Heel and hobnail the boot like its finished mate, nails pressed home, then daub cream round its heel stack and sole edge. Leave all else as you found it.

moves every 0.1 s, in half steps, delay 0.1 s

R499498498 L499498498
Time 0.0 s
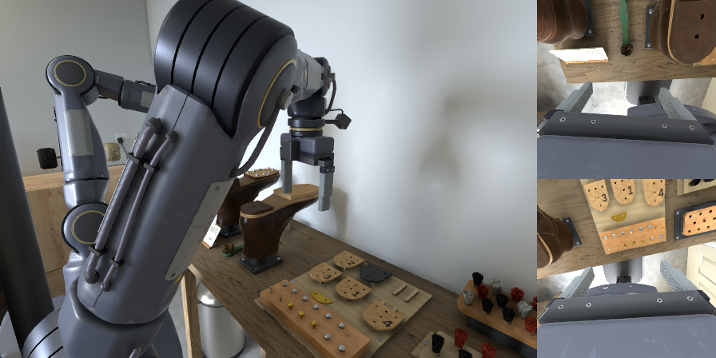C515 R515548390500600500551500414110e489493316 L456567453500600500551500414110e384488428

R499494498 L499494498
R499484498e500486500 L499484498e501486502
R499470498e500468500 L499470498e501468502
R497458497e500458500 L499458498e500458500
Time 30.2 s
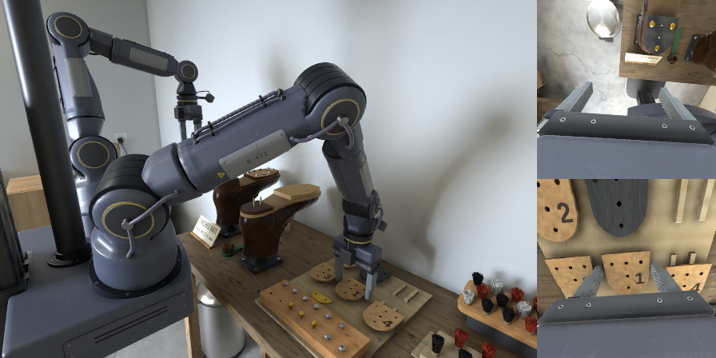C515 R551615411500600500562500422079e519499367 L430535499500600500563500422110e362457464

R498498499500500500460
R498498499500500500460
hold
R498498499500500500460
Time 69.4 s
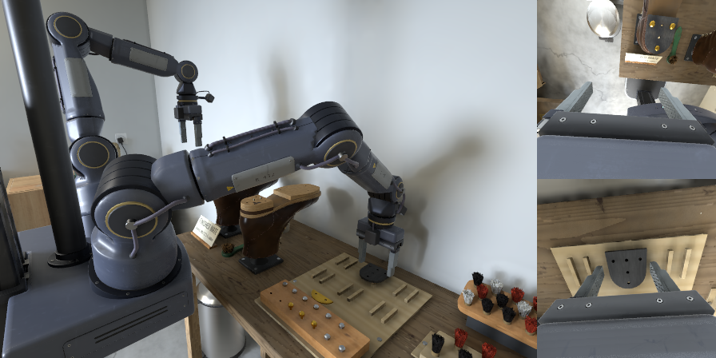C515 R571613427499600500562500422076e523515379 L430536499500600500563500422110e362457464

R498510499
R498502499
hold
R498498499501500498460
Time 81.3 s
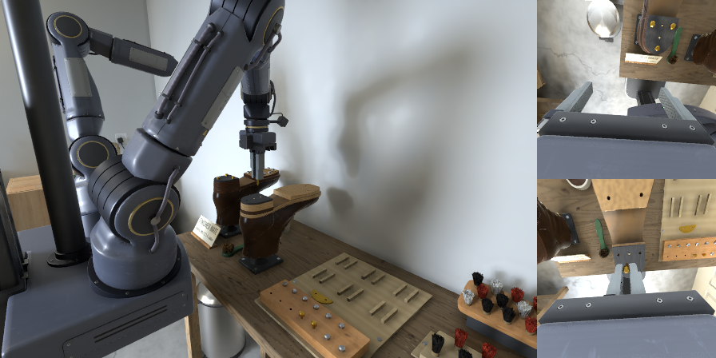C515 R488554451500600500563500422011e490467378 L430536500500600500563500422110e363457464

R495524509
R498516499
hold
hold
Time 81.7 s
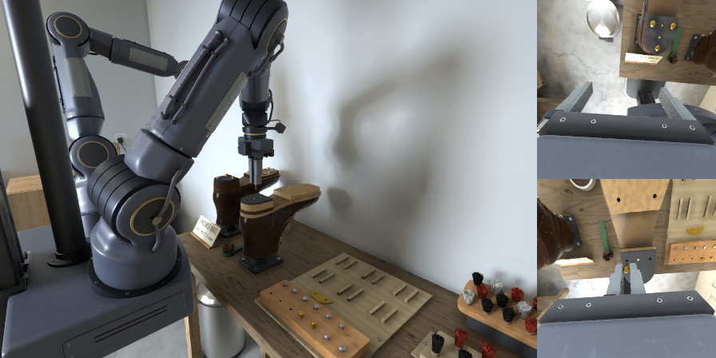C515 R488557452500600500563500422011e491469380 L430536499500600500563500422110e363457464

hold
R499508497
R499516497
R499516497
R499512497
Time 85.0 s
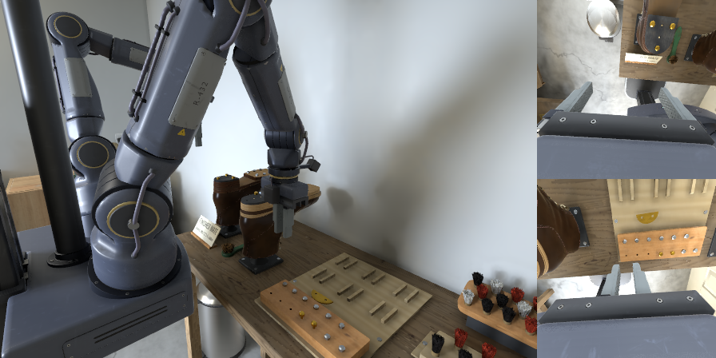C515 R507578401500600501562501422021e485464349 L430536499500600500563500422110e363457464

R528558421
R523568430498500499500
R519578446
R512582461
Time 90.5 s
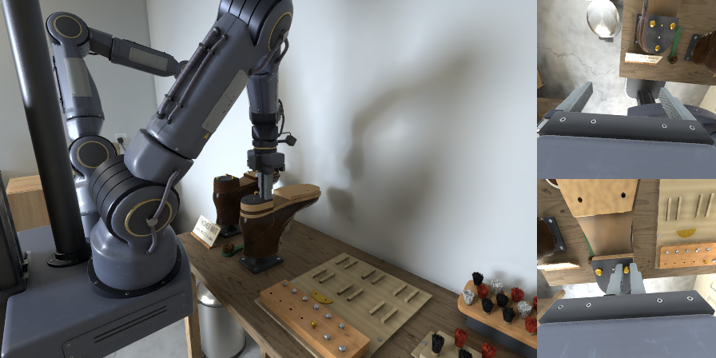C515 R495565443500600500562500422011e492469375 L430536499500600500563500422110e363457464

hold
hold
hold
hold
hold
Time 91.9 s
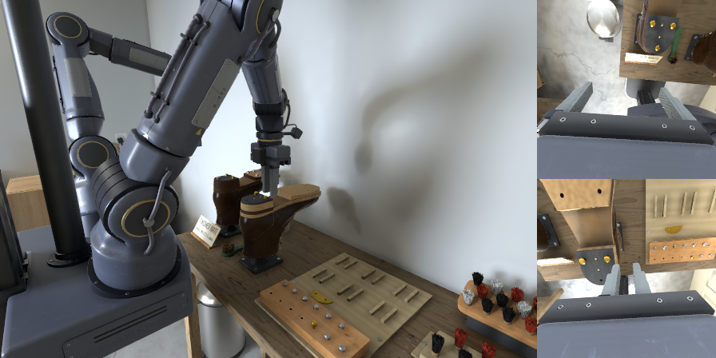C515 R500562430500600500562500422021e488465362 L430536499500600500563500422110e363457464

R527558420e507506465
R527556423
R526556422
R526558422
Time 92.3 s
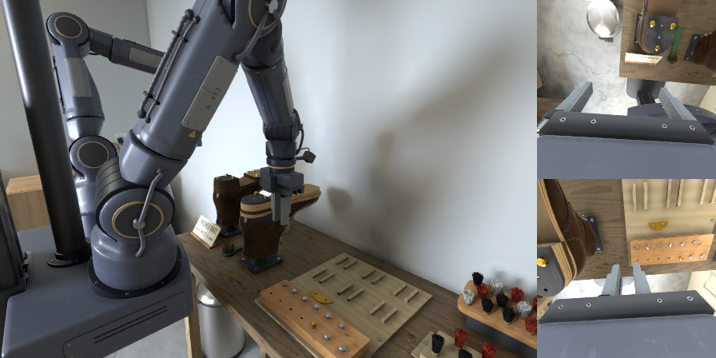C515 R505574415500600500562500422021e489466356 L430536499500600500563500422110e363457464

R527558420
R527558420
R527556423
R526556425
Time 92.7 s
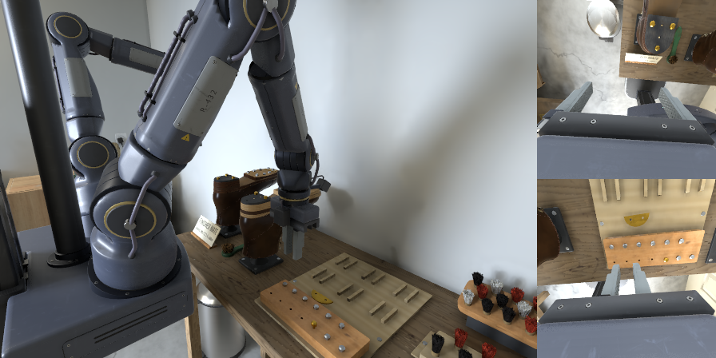C515 R511587398500600500562500422021e492468352 L430535499500600500563500422110e363457464

R526558422
R526556425
R522554436
R516548454
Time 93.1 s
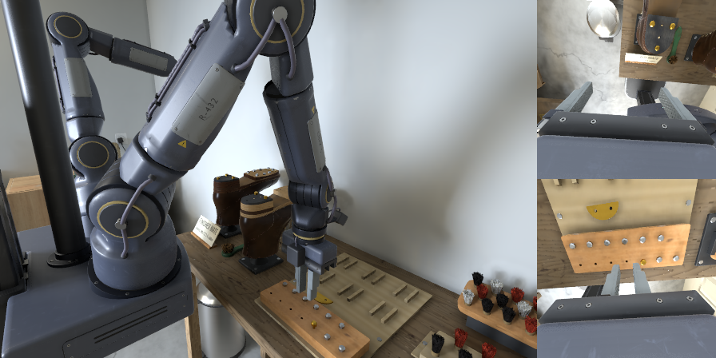C515 R518602379500600500562500422021e499475347 L430535499500600500563500422110e363457464

R508540475
R501530491
R498514499
hold
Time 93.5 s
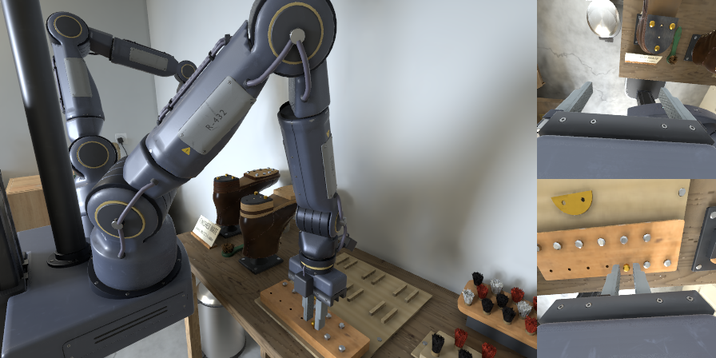C515 R520610375500600500562500422021e504479348 L430536499500600500563500422110e363457464

hold
R498500499500500500479
hold
hold
hold
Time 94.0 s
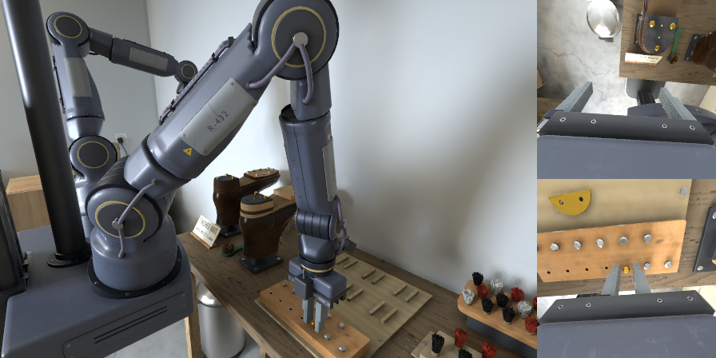C515 R520610374500600500562500422018e504479348 L430536499500600500563500422110e363457464

hold
hold
R497496501
R497484501
R497468501
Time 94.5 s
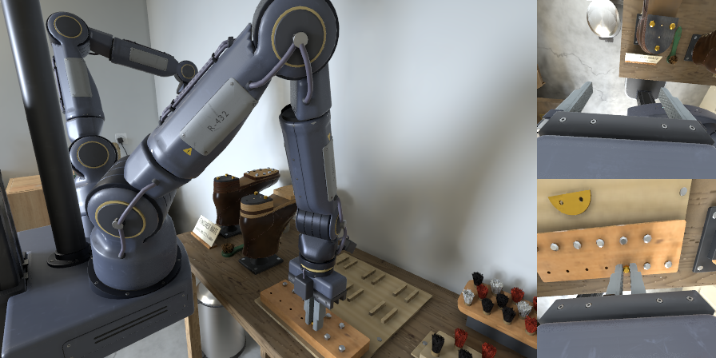C515 R520610375500600500562500422011e503478348 L430536499500600500563500422110e363457464

R493448508e462470477
R486432520e451462480
R474428543
R461432565
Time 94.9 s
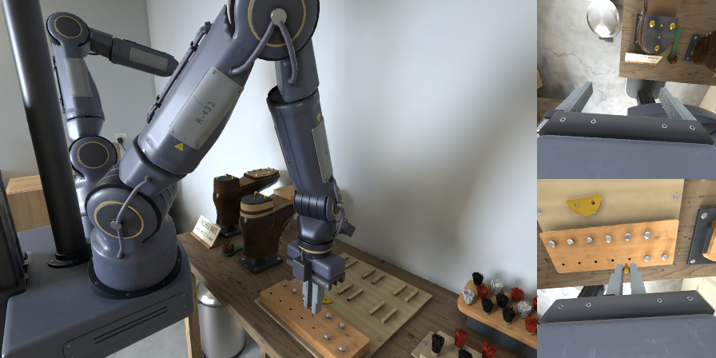C515 R518597378500600500562500422011e493471345 L430535499500600500563500422110e363457464

R454436573
R456436574
R455434575
R456436574
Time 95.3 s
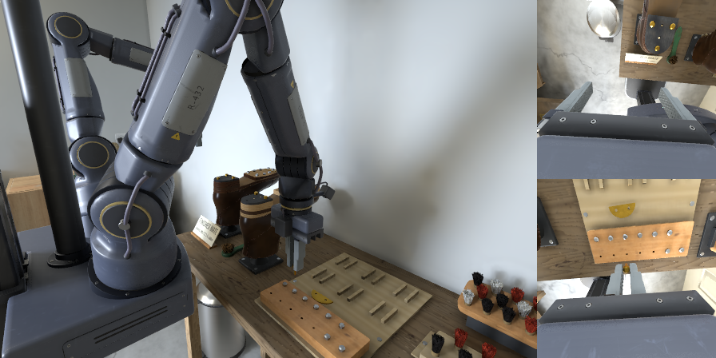C515 R509583394500600500562499422011e485464349 L430536499500600500563500422110e363457464

R455436575
R456438574
R457436572
R455436571
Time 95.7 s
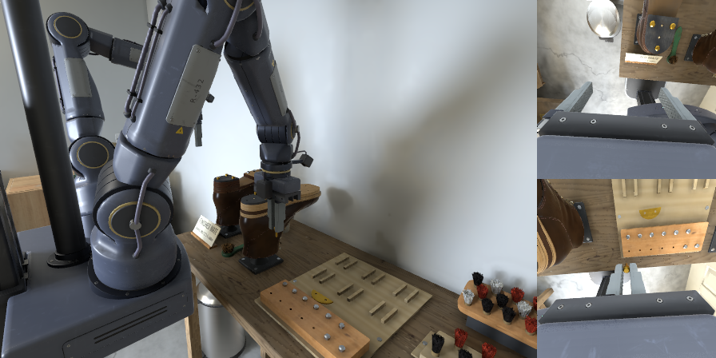C515 R499569411500600500562500422011e481462352 L430536499500600500563500422110e363457464

R455436571
R456436574
R455438575e515504537
R456448574
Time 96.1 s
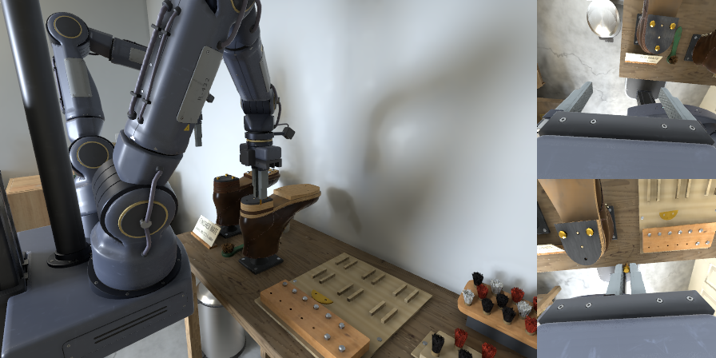C515 R489555427500600500562500422011e482462359 L430536499500600500563500422110e363457464

R463486562
R471526545
R484538523
R494532506
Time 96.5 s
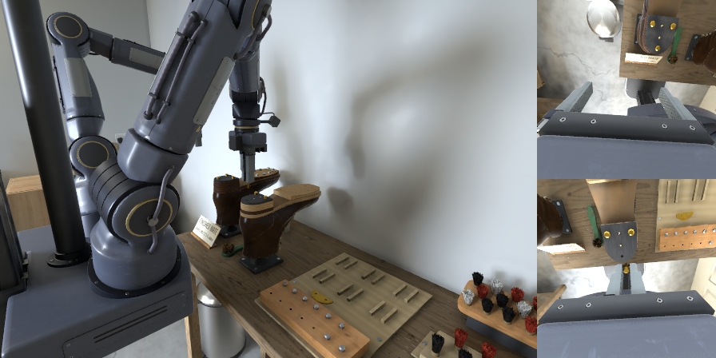C515 R482554440500600499562500422011e486464369 L430536500500600500563500422110e363457464

R499518497
hold
hold
hold
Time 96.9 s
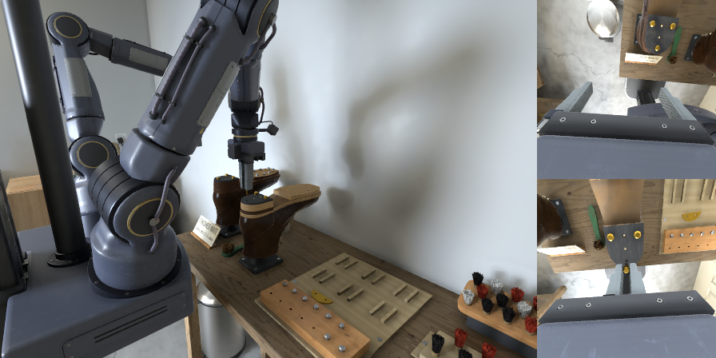C515 R482557440500600500562500422011e487464370 L430536499500600500563500422110e363457464

R499508497
R499516497
R498516499
R498512499
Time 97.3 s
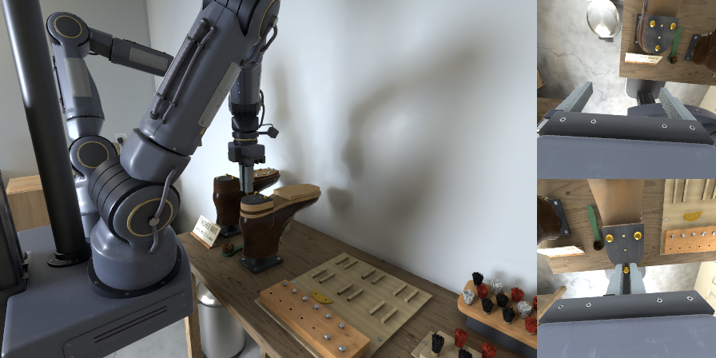C515 R482560440500600500562500422011e488465371 L430536499500600500563500422110e363457464

R499514497
R499518497
R499520497
R498520499
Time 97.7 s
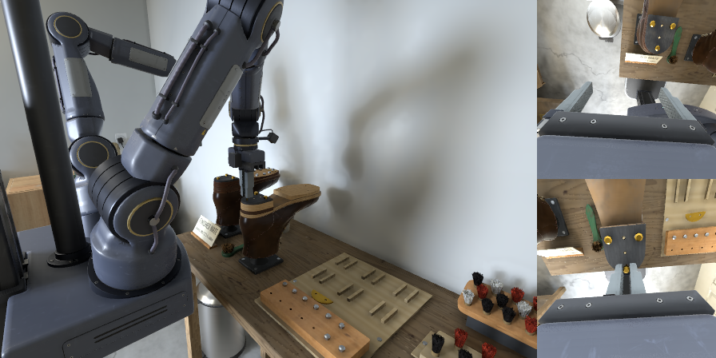C515 R482564440500600500562500422011e489466372 L430536499500600500563500422110e363457464

R498512499
hold
hold
R499500497500500500510
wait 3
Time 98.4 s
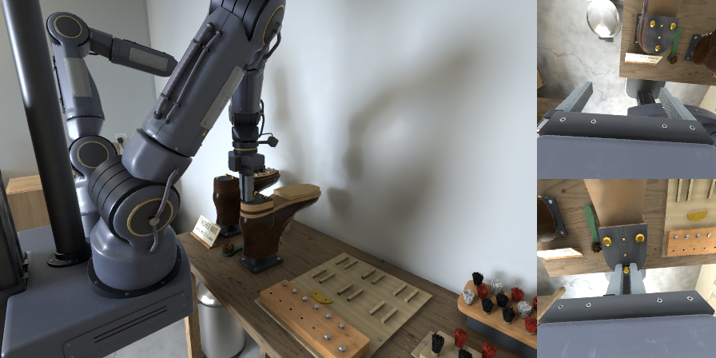C515 R482566440500600500562500422011e489466373 L430536499500600500563500422110e363457464

hold
hold
R498492499
R498478499
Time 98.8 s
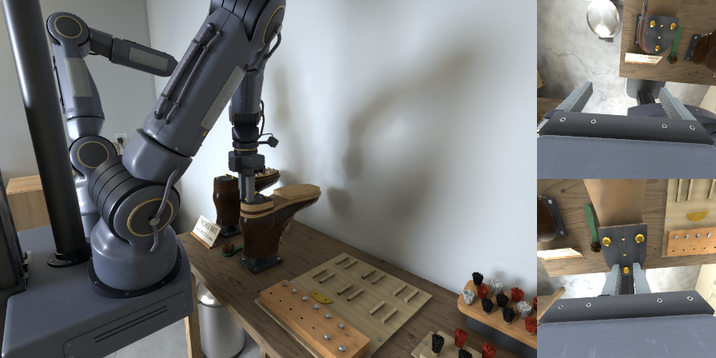C515 R482565440500600500562500422021e489466373 L430536499500600500563500422110e363457464

R503462495500496500540
R512448488500492500540
R519454484500478500540
R522474483500454500540
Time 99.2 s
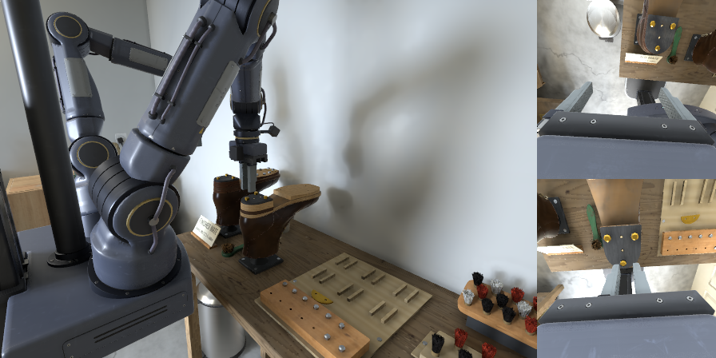C515 R484556438500600500569500427031e487464367 L430536499500600500563500422110e363457464

R525494482500440500540e513508478
R527504479500434500527e518510478
R529510475500434500500e515510479
R532514475501434498500e515510479
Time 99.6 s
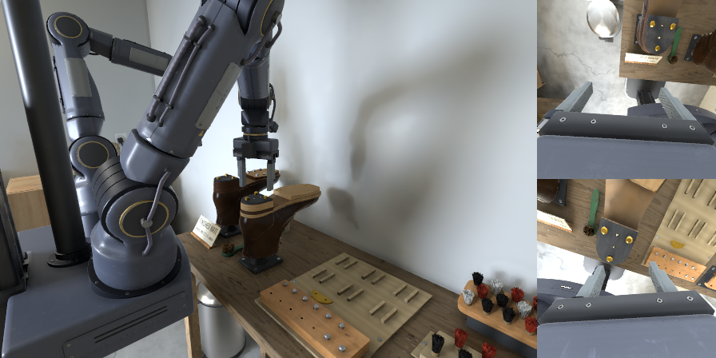C515 R490556434500600500595500468072e490466362 L430536499500600500563500422110e363457464

R533516473500436500500
R533516473500434500500
R532516475500436500500
R532516475500436500500
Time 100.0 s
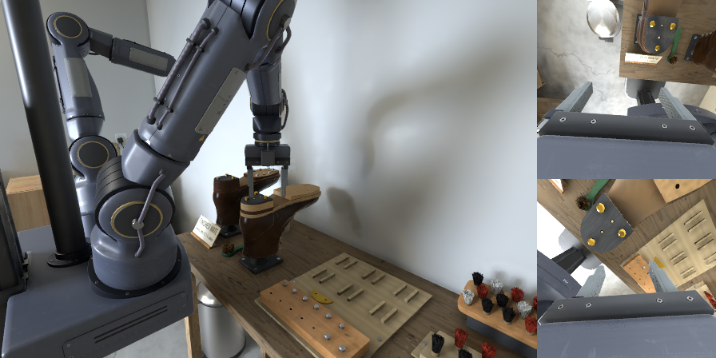C515 R498560428500600500599500517072e493468358 L430536499500600500563500422110e363457464

R532516475501434498500
R532516475501434498500
R534516474500434500500
R533514476500434500500
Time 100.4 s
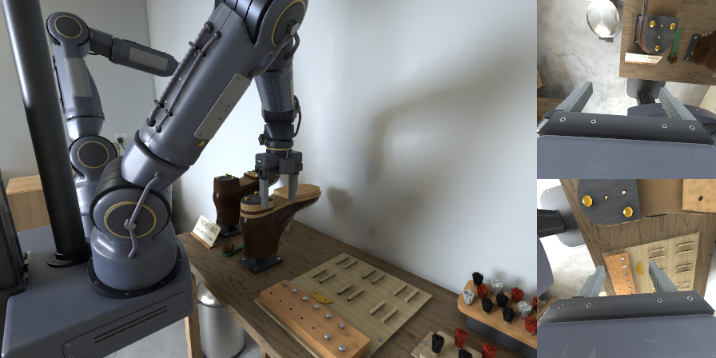C515 R505564423500600500578500562072e496471353 L430536499500600500563500422110e363457464

R532514475500436500500e521520477
R532516475500436500500e521522477
R533516473501434498500e518522478
R531516476501436498500
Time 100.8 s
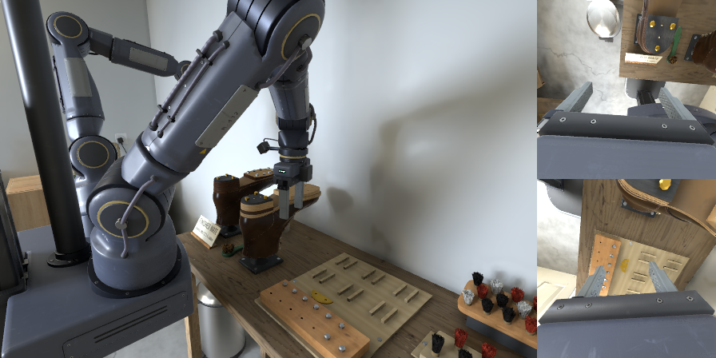C515 R513567418500600500539500592072e500475348 L430536499500600500563500422110e363457464

R528518477500436500500
R528518477498436499500
R527520479498434499500
R525522482500434500500
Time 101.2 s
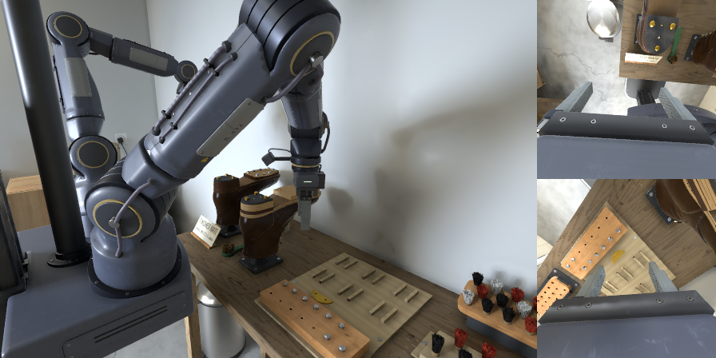C515 R519571413500600500497500600072e503479345 L430536499500600500563500422110e363457464

R522524483503434499500
R520524482501434498500e520532479
R520532482500442500500
R524546479500454500500
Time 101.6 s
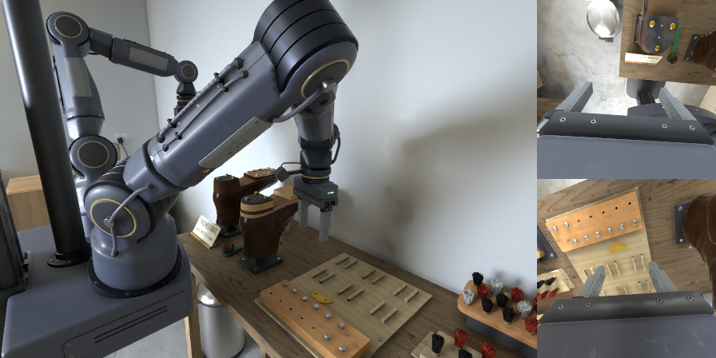C515 R525578409500600500445500584072e508487340 L430535499500600500563500422110e363457464

R524566479500468500500
R521586485
R514594488
R506588494e532556510
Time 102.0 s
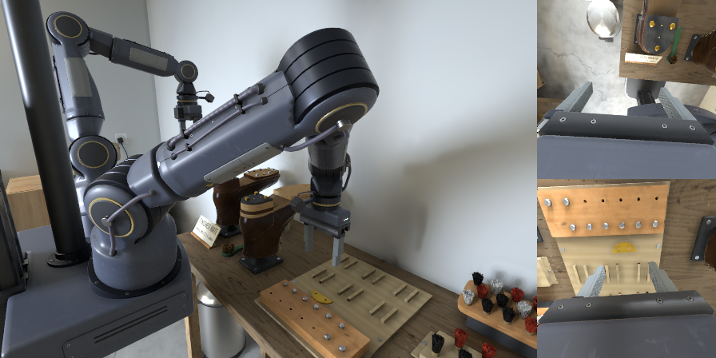C515 R530596406499600500434500575072e515498340 L430535499500600500563500422110e363457464

R499572497501500498500e525548508
R498548499e516532508
R497526501
R497510501
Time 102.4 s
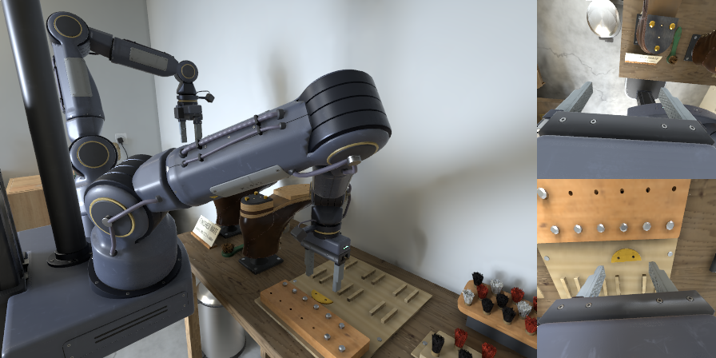C515 R530608405499600500434500575072e519505341 L430535499500600500563500422110e363457464

R498500499
hold
hold
R498510499
R498522499
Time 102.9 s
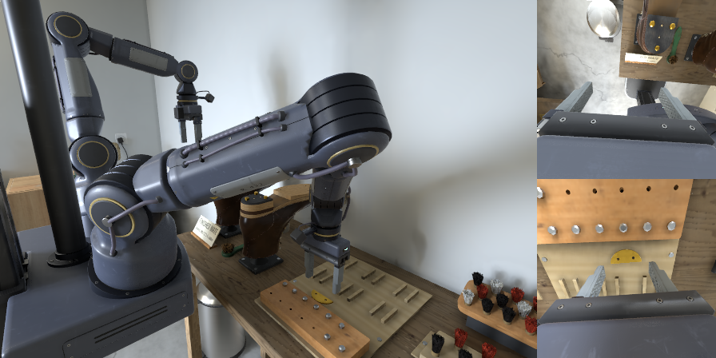C515 R530609406500600500434500575072e519506342 L430535499500600500563500422110e363457464

R499530497
R499534497
R498530499
R498520499500500500460
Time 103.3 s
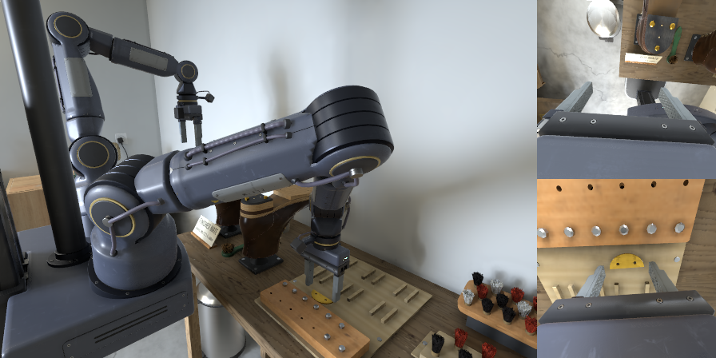C515 R530616405499600500434500575072e521511343 L430536499500600500563500422110e363457464

R498510499500502500460
R498500499500502500460
R498500499500500500500
hold
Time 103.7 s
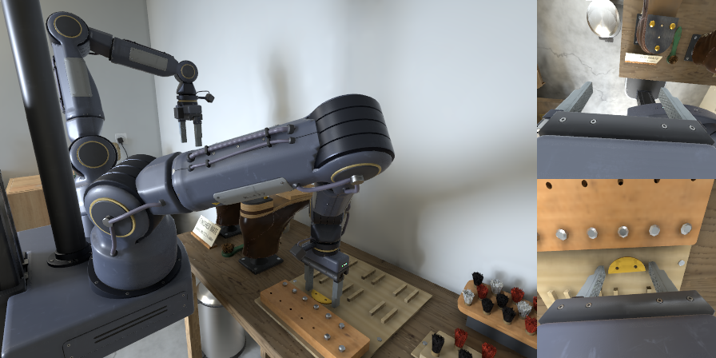C515 R530618405500600500434500575072e522512343 L430535499500600500563500422110e363457464

R497500501500500500460
R497498501500500500490
R497486501500500500490
R498468499500500500490
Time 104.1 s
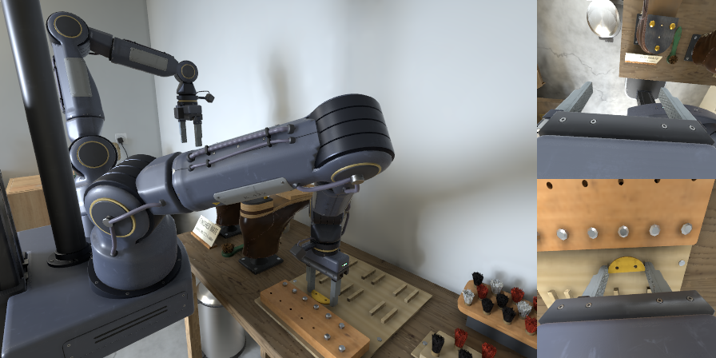C515 R530617405500600500434500575060e521511343 L430536499500600500563500422110e363457464

R498446499e486472485
R498426499
R497410501
R499400506
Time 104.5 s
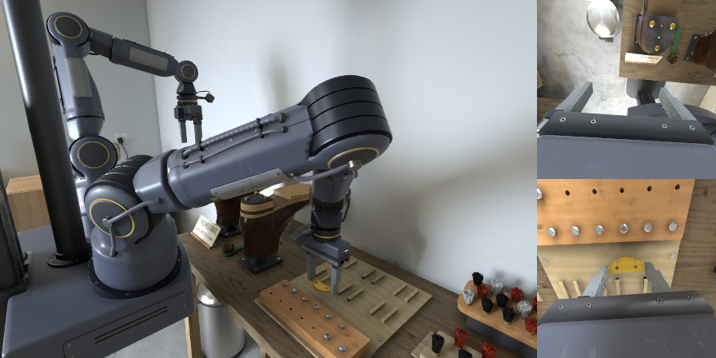C515 R530607405500600500434500575061e518505341 L430536499500600500563500422110e363457464

R499398518
R498402531500504500500e479460508
R498426534500524500500
R499452529500548500500
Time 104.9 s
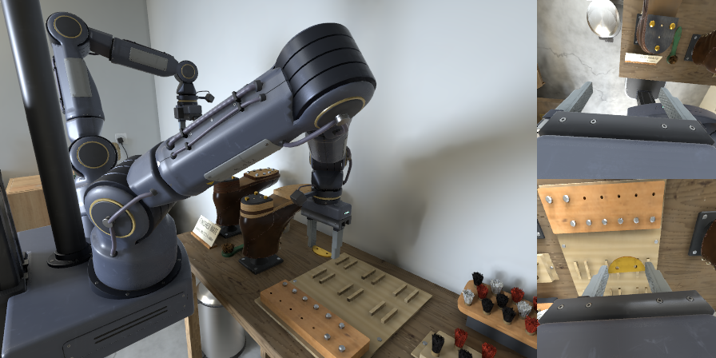C515 R530583410500600500437500578061e511491342 L430536499500600500563500422110e363457464

R498464531500558500500
R498468534500562500500
R499470537500564500500
R499472537500562500500
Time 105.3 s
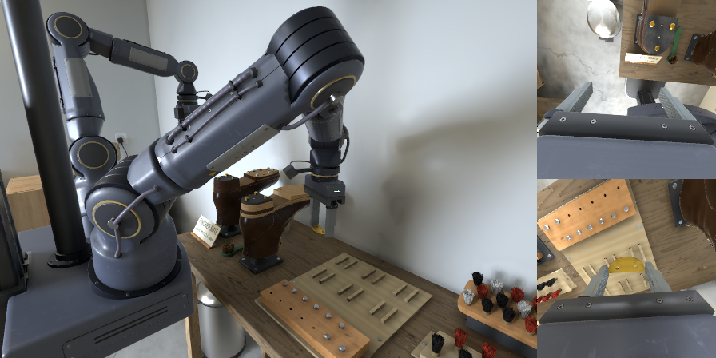C515 R530575418500600500477500597060e510487349 L430535499500600500563500422110e363457464

R499474541500562500500
R498476546500564500500e503496537
R498478546501564498500e504498540
R497478547501562498500
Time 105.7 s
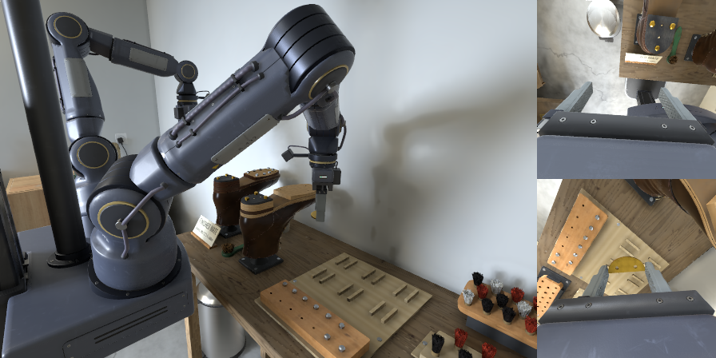C515 R530570427500600500526500597060e510485357 L430535499500600500563500422110e363457464

R497478547500562500500
R497478547500562500500
R499478548500564500500
R498478546500562500500
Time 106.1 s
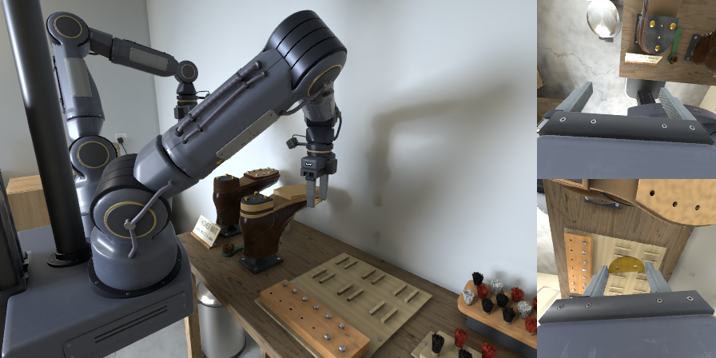C515 R530565438500600500567500574060e509484367 L430536499500600500563500422110e363457464

R497478547500564500500
R499478548501564498500
R499478548501564498500e497506545
R497478547500562500500
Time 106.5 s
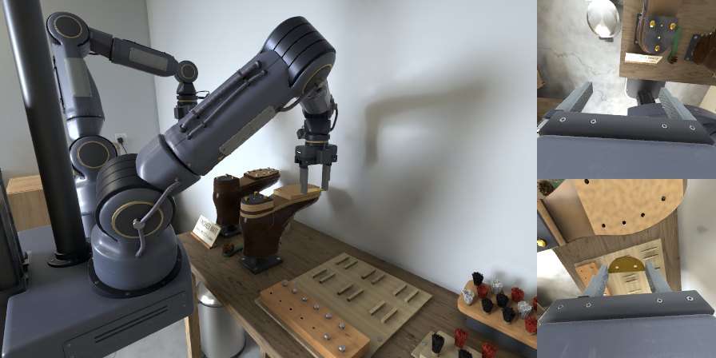C515 R530561448500600500592500539060e508483375 L430536499500600500563500422110e363457464

R498478546500562500500
R497478547500564500500
R498478546500564500500
R499478548503564499500
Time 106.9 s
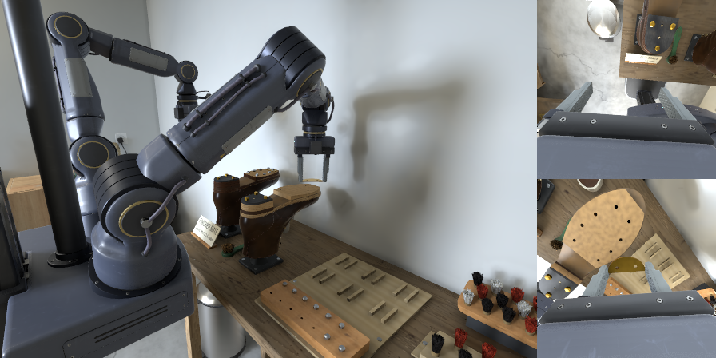C515 R530557458500600500600500492060e506484385 L430536499500600500563500422110e362457464

R498482546503562499500
R499486541500564500500
R499494537500564500500
R499504532500560500500
